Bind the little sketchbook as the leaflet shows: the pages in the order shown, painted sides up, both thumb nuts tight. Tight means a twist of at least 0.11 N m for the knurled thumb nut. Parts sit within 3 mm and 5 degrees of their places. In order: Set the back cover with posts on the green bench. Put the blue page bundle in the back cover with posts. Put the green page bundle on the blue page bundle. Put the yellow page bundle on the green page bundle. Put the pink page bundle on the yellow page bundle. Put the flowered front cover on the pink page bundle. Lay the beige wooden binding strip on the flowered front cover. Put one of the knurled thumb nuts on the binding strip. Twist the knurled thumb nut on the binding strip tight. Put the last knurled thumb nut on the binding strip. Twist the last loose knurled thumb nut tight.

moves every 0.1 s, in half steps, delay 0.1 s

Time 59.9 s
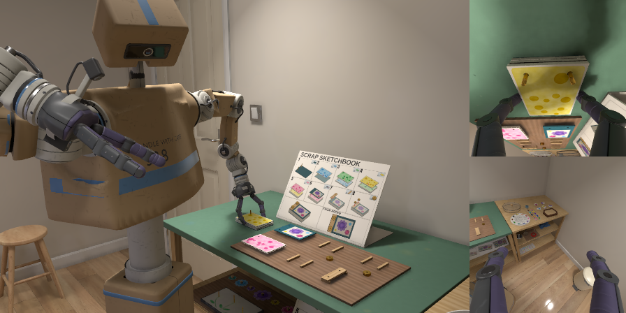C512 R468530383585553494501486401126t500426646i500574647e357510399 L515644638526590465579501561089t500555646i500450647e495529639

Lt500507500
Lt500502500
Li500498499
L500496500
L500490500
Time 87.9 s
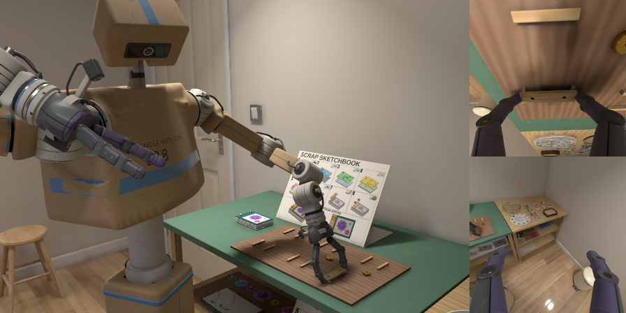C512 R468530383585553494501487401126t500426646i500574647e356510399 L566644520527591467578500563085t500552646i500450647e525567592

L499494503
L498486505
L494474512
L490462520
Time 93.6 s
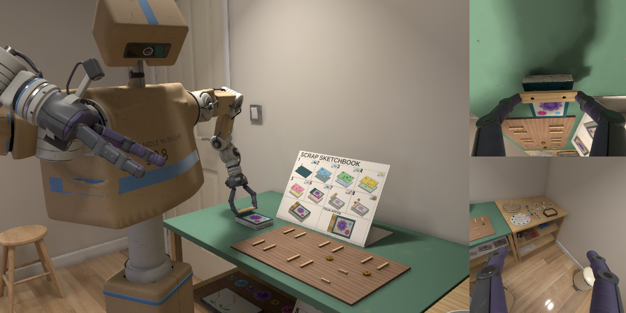C512 R468530383585553494501486401126t500426646i500574647e356510399 L507638648524592468579501561085t500552646i500451647e494527640

L500506500
L499506498
L499506498
L500506500
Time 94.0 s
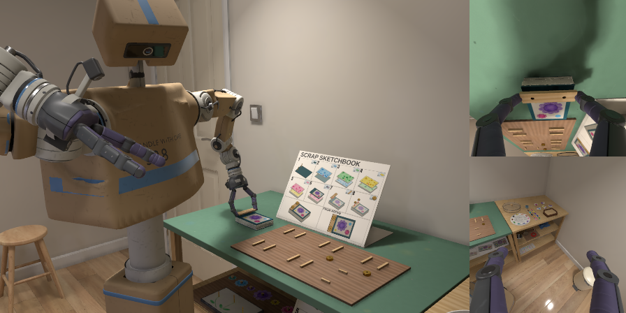C512 R468530383585553494501486401126t500426646i500574647e356510399 L507639648524592468579501561085t500552646i500450647e494529640

L500504500
L499502498
L499502498
hold
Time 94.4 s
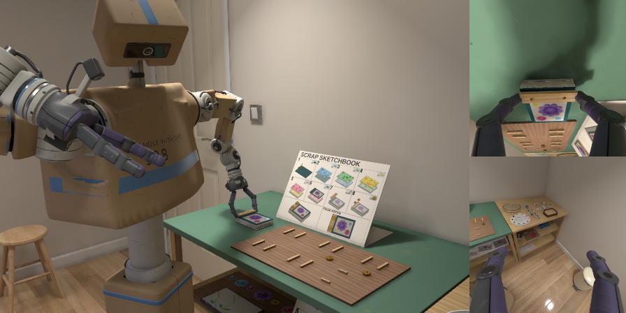C512 R468530383585553494501486401126t500426646i500574647e356510399 L507641648524592468579501561085t500552646i500451647e494530639

hold
hold
L500498500t500495500i500507500
Lt500499500i500500501
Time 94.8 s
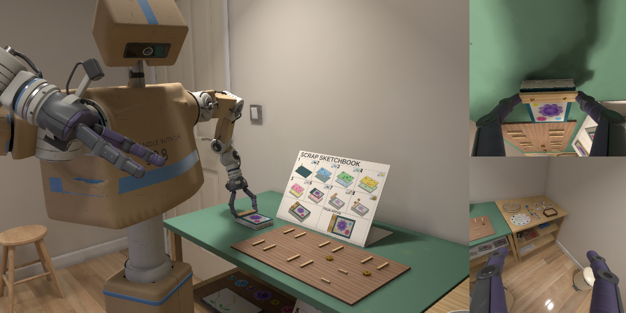C512 R468530383585553494501486401126t500426646i500574647e356510399 L507641648524592468579501561085t500552646i500451647e494530639

L499496498t500502500i500498500
L499496498t500504500i500496500
Lt500510500i500491500
Lt500507500
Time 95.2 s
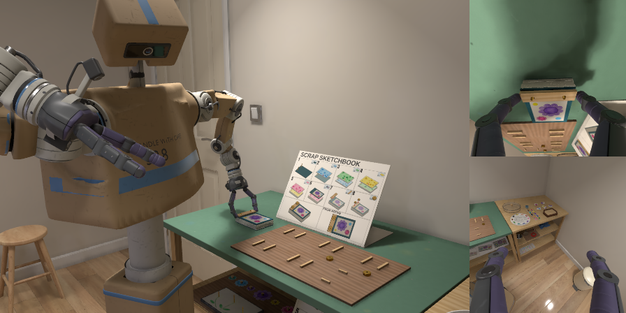C512 R468530383585553494501486401126t500426646i500574647e357510399 L507641648524592468579501561096t500558646i500445647e494530640

hold
Lt500499500
L499496498t500499500
L499492498
L501484497500498500500
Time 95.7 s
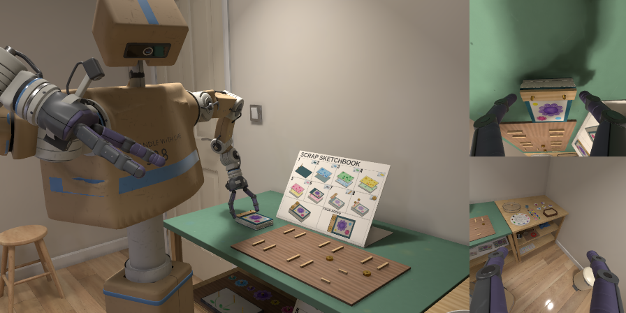C512 R468530383585553494501486401126t500426646i500574647e356510399 L507641648524592468579501561104t500561646i500440647e494530640

L506474490501492502500
L510466480501484502500t500499500
L515464466503472501500t500496501i500505501
L521470456504464503500t500496500i500504499
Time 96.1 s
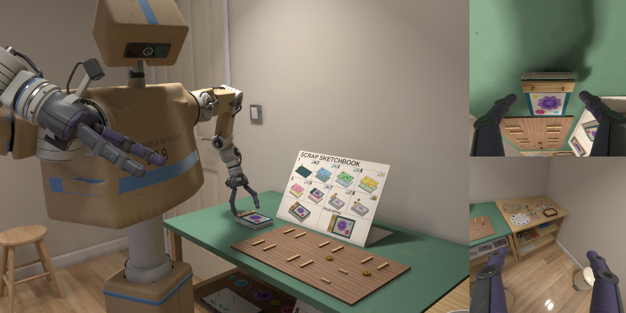C512 R468530383585553494501486401126t500426646i500574647e357510399 L509635646526592471574501568103t500560646i500440647e493519640

L525482450503462505500i500503499
L527490445503462507500i500501500
L527494445503462507500t500495501i500507501
L527496447503462507500t500497500i500505500
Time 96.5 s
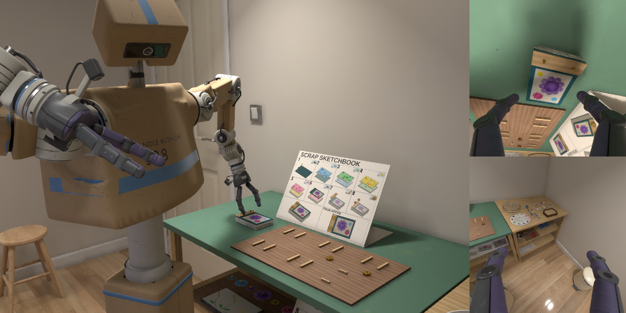C512 R468530383585553494501486401126t500426646i500574647e357510399 L514632637529593480555501583096t500556646i500444646e493512639

L527498447503462507500t500497500
L527498447503462507500t500498500i500504500
L527498447503460510500t500498500i500503500
L527498447503460510500t500497500i500505500
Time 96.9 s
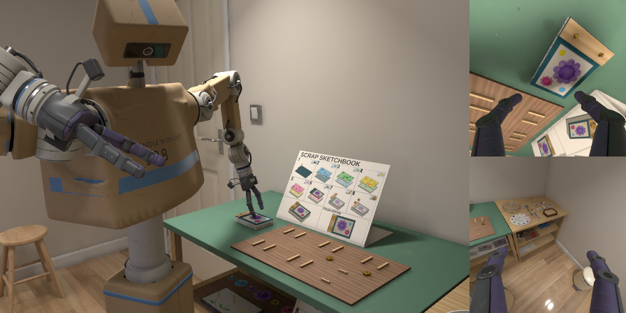C512 R468530383585553494501486401126t500426646i500574647e357510399 L520632625528596492526501596085t500552646i500450647e493510638

L529498446502460508500t500497500
L527500447500462509500t500496500i500505500
L527500447500460509500i500504500
L527498449500460509500t500492500i500505500
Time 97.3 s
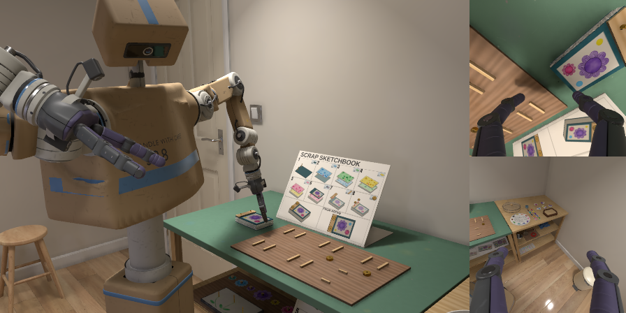C512 R468530383585553494501486401126t500426646i500574647e357510399 L526633613523597500498501600076t500548646i500455647e496516638

L528498448500462509500t500497500i500504500
L528498448500462509500t500493500i500505500
L528498448500460509500t500496500i500504500
L527498449497460508500t500496500i500505500
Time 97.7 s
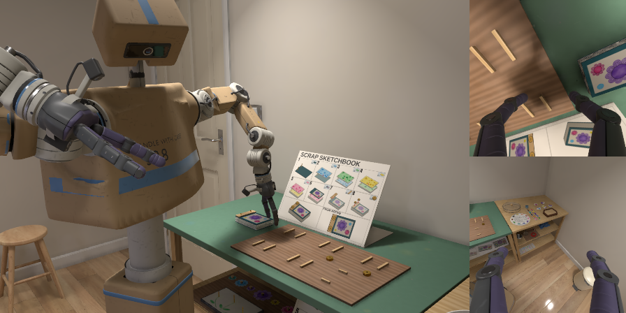C512 R468530383585553494501487401126t500426646i500574647e357510399 L531632604518598504474501596067t500543646i500460647e500525637

L527500449497460508500t500495500i500504500
L527500449497460508500t500497500i500504500
L527500449497460508500t500494499i500509499
L526500448497460508500t500495500i500505500e548542452
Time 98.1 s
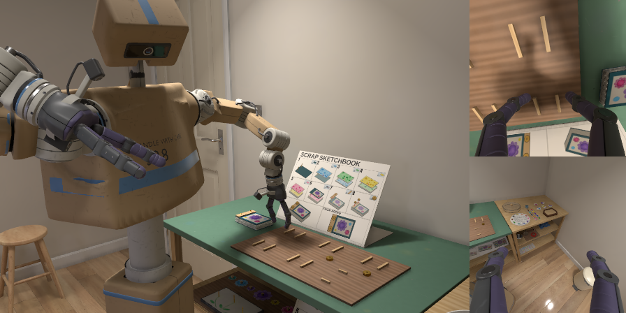C512 R468530383585553494501487401126t500426646i500574647e357510399 L538633592510599505444501583055t500536646i500465647e509543629

L526500448496460506500t500495500i500504500e548526452
L527498449495460504500t500499500i500502500e543514457
L526498452494460505500t500495499i500508498e540508458
L527498451494460505500t500495500i500505500e538502459
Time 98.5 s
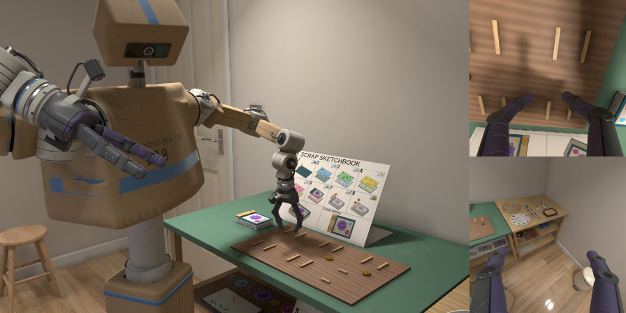C512 R468530383585553494501487401126t500426646i500574647e356510399 L544633581504600504422500563044t500531646i500471646e519546620

L525498455494462505500e534498461
L521498461495464503500t500496500i500501501e529492468
L514498473496470502500i500504499e519492480
L507496483497476499500t500500501i500501500e514490487
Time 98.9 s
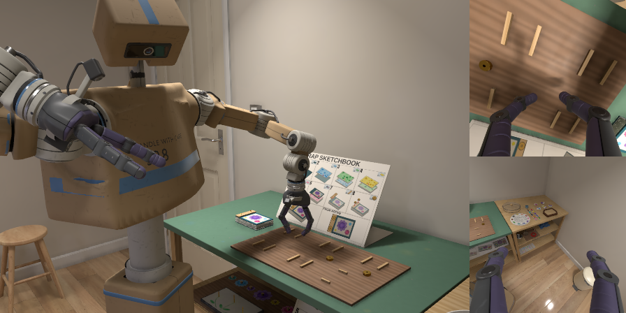C512 R468530383585553494501487401126t500426646i500574647e356510399 L549633572500600501408500540034t500525646i500475646e525545613

L501496493497488499500t500497499i500505499
L499498498t500499500i500499501
hold
L498498501500500500500
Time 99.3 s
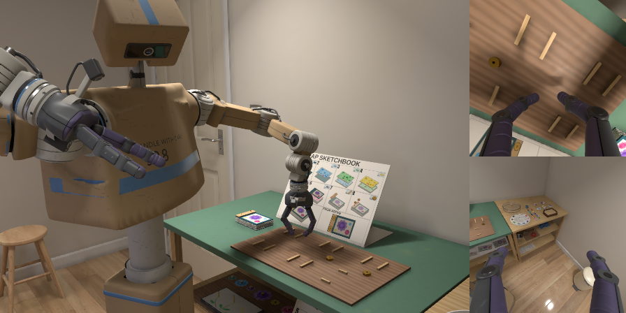C512 R468530383585553494501487401126t500426646i500574647e356510399 L550633570500600500405500533029t500524646i500478646e525544613

Lt500501500
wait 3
L499498503
L497498504
L497498504
hold
hold
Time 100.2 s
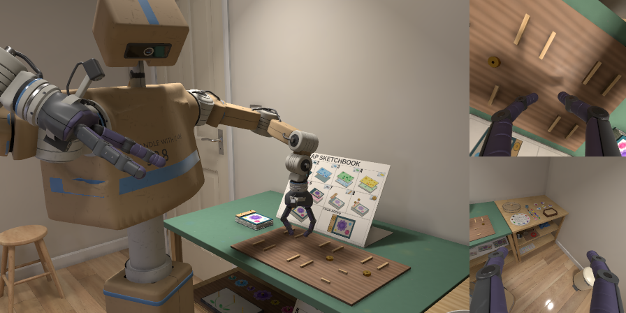C512 R468530383585553494501487401126t500426646i500574647e356510399 L550633571500600500405500532032t500525646i500476647e525544613

B503499500
B511495500
B521490500
B531486499
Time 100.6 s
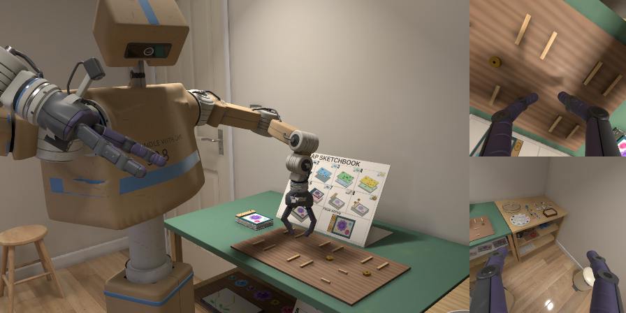C512 R470529381585553494501486401126t500426646i500574647e360510395 L551633569500600499405500532032t500525646i500476647e529544609

B538483499
B541482499
B539483500
B534485500
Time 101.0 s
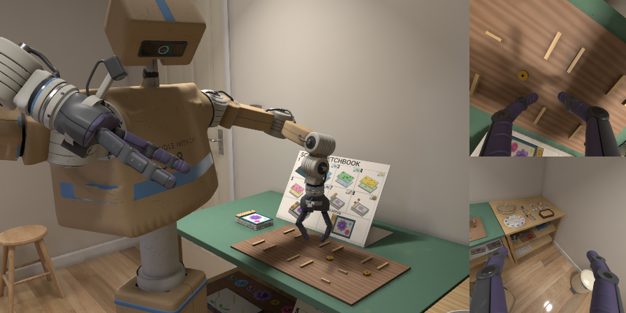C512 R480530369585553494501487401126t500426646i500574647e369510385 L562633557500600500406500533032t500525646i500476647e538544599

B526488499
B516493499
hold
hold
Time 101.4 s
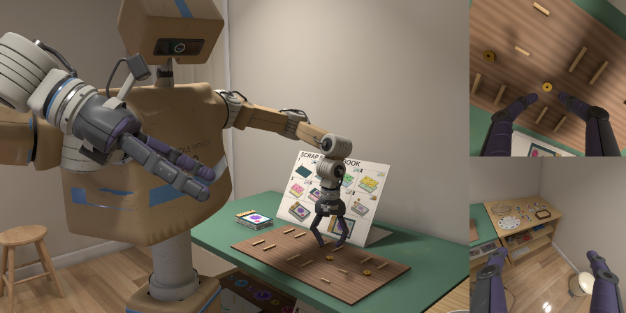C512 R488530360585553494501487401126t500426646i500574647e376510377 L570633547500600500406500533032t500525646i500476647e546544591

hold
hold
hold
hold
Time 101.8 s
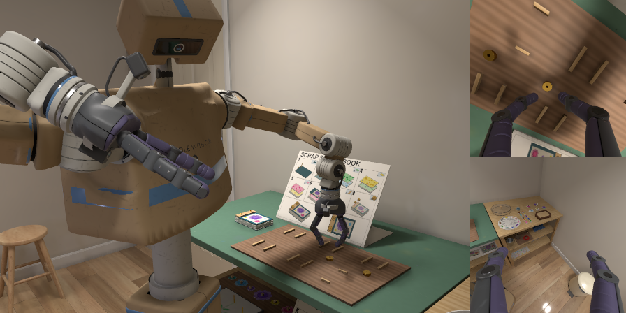C512 R488530361585553493501486401126t500426646i500574647e377510377 L570633548500600500406500533032t500525646i500476647e546544590

hold
hold
hold
hold
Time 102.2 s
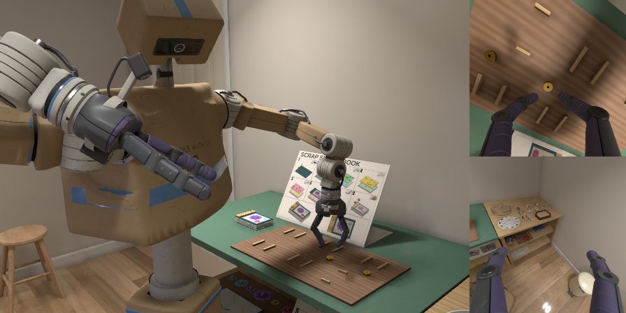C512 R488530360585553494501487401126t500426646i500574647e377510377 L570633548500600500406500533032t500525646i500476647e546544590

hold
hold
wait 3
L498504501
L498512501
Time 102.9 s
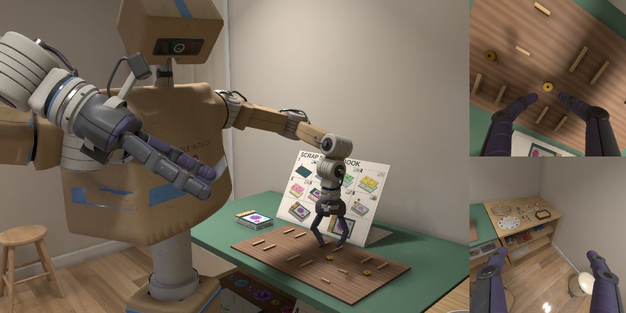C512 R488530360585553494501487401126t500426646i500574647e377510377 L571633548500600500406500533032t500525646i500476647e546544590

L498522501e505500493
L500530500
L500532500
L498530501
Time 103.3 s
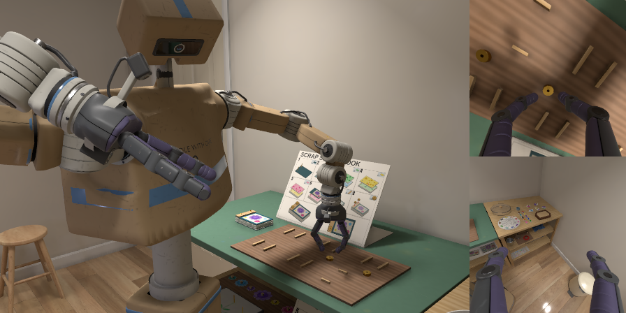C512 R488530360585553493501487401126t500426646i500574647e377510377 L571639548500600500406500533032t500525646i500476647e547546589

L496524502
L498516501
L498510501
L498506501
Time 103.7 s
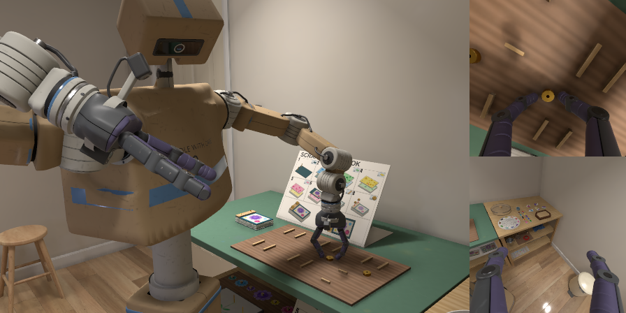C512 R488530360585553494501487401126t500426646i500574647e377510377 L571644548500600500406500533032t500525646i500476647e547548588

hold
hold
hold
Lt500495500i500505500
Lt500490500
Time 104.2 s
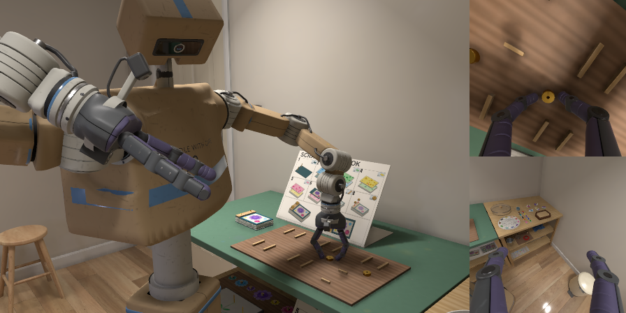C512 R488530360585553494501487401126t500426646i500574647e377510377 L571644548500600500406500533031t500525646i500477646e547548588

Lt500496500
Lt500496500i500506500
L496500502t500497500
Li500506500
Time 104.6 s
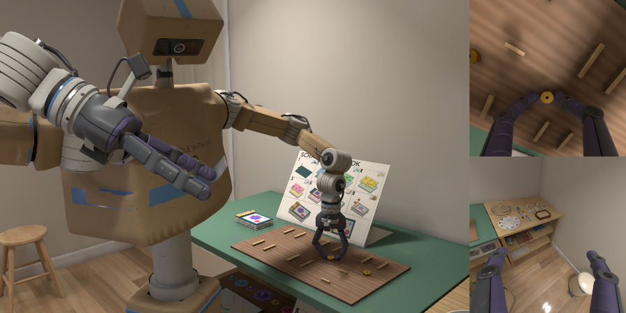C512 R488530360585553494501487401126t500426646i500574647e377510377 L571644547500600499406501533022t500517646i500479647e547548588

Lt500499500i500503499
Lt500497499i500508498
Lt500494498i500512496
hold
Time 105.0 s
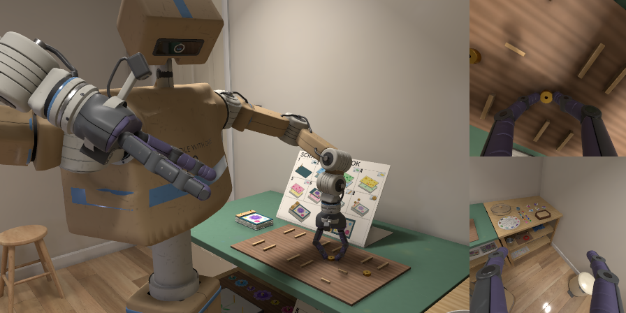C512 R488530360585553494501487401126t500426646i500574647e377510377 L571644547500600499406501533018t500515646i500481647e547548588

Lt500494498
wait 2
L497496504
L495490504
L491482513502494499500
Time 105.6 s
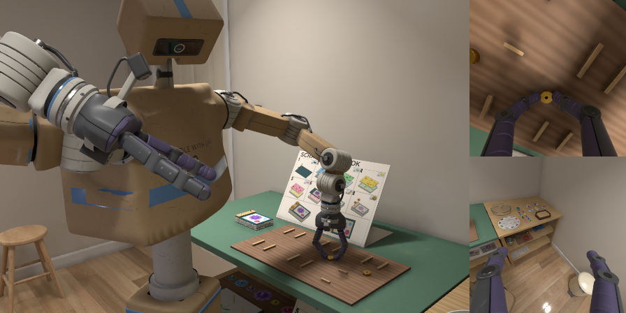C512 R488530360585553494501487401126t500426646i500574647e377510377 L570643548500600500406500533017t500515646i500482647e547548588

L485478525502486499500
L475478545500478500500
L463482562498474501500
L455488577500470500500
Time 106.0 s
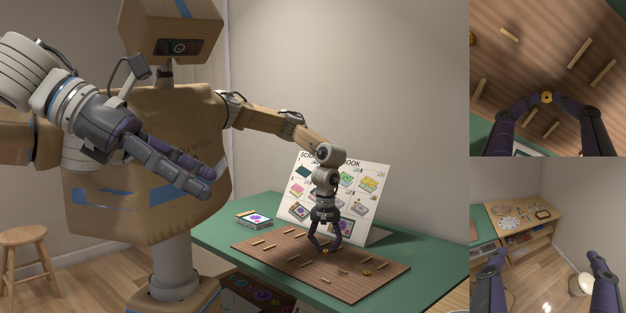C512 R488530360585553494501487401126t500426646i500574647e377510377 L567640554500600500402500522017t500515646i500482647e544545593

L449492587500468500500
L449496587500470500500
L448496590498470501500
L449496592498470501500
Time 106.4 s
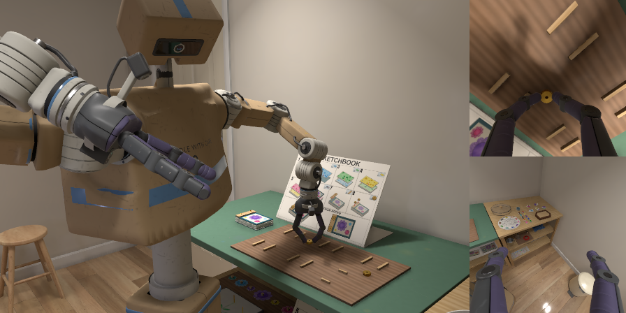C512 R488530360585553494501487401126t500426646i500574647e377510377 L557639572501600500400501500017t500515646i500482647e533539606

L448496590500470500500
L448496590500470500500
L446496591500468500500
L448494590500470500500
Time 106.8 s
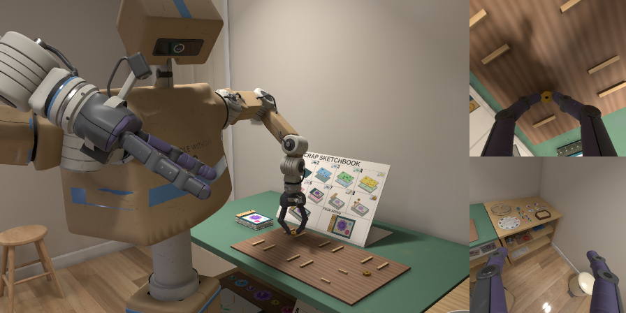C512 R488530360585553494501487401126t500426646i500574647e377510377 L546639591500600500403500477017t500515646i500482647e521529615

L451492586500470500500
L452484583500470500500e455460513
L454476580500470500500
L459474571500470500500
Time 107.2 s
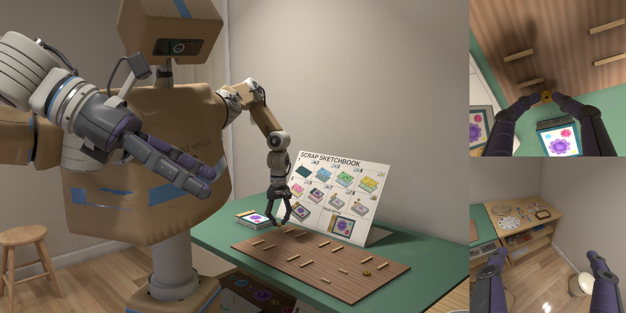C512 R488530361585553494501487401126t500426646i500574647e377510377 L535636611500600500411500454017t500515646i500482647e509517618

L459474567500468500500
L464482559500470500500
L469488555500470500500
L470494552500470500500
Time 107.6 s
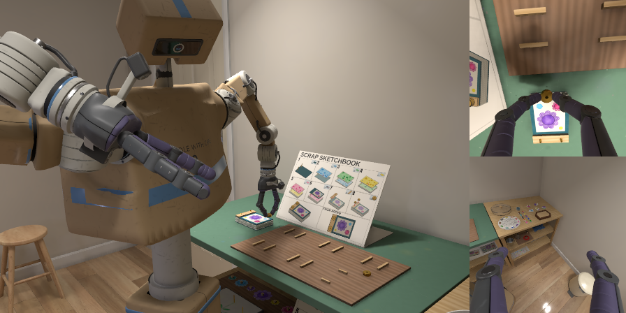C512 R488530361585553493501486401126t500426646i500574647e377510377 L528633622500600500422500438017t500515646i500482647e504512619

L470496552500470500500
L472498552500470500500
L470496552500470500500
L468496553502470499500
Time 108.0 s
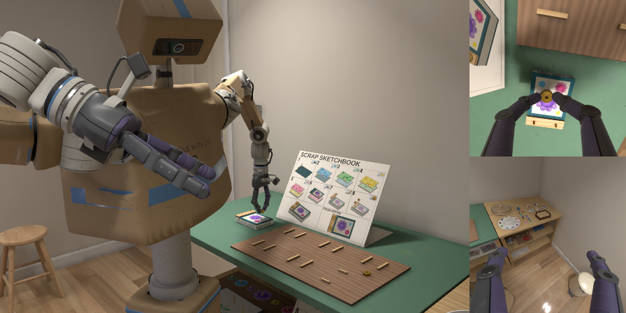C512 R488530361585553494501486401126t500426646i500574647e377510377 L521632635500600500440500420017t500515646i500482647e501512619

L469496551502470499500
L470496552500468500500
L472496552500468500500
L473498544500470500500
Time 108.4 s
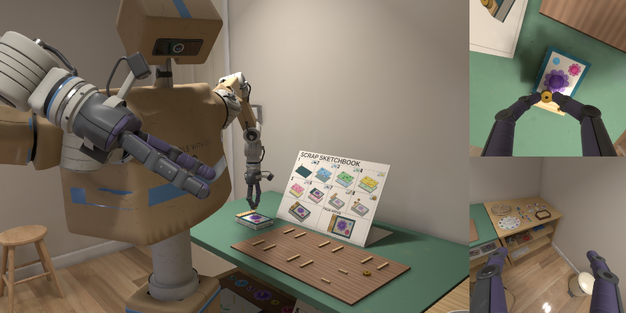C512 R488530361585553494501486401126t500426646i500574647e377510377 L515632646500600500459500409017t500515646i500482646e499513620

L476498538502472499500e480516505
L483496528503476501500e476514505
L488496517501482502500t500493497i500509497
L495498507500490500500
